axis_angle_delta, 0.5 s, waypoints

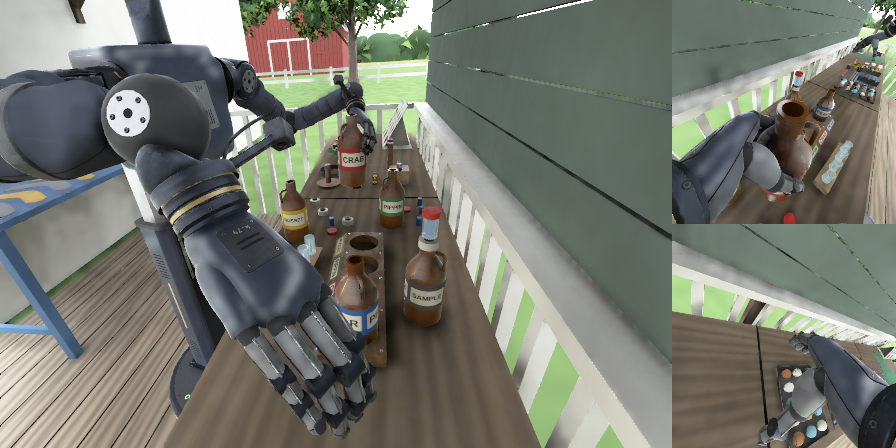R 632 -440 347, 0 0 -100, 95 -30 0, 96, tips 15 -26 115, 21 120 115, 4 120 116, -13 121 113, -28 116 93. L 402 307 328, -23 -64 -73, -95 33 1, 83, tips 14 -1 125, 20 -99 125, 3 -99 125, -13 -96 122, -28 -94 107. Base. Camera 753 -597 583, -37 80 -48, 92 39 -6

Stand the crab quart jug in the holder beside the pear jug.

right position: -0.1 -0.1 0.0; rotation: 0.86 -0.51 0.02 0.1; thumb: 0.0 0.0 0.0; index: 0.0 0.0 0.0; ring: 0.0 0.0 0.0; little: 0.0 0.1 -0.1
left position: 7.2 -17.5 -2.9; rotation: -0.15 -0.81 0.57 0.6; gripper: 6.8; thumb: 0.5 -5.2 -0.8; index: 0.0 2.7 0.2; middle: 0.1 1.8 -0.1; ring: 0.1 0.9 0.1; little: 0.0 0.0 0.0
base: 0.0 0.0 0.0
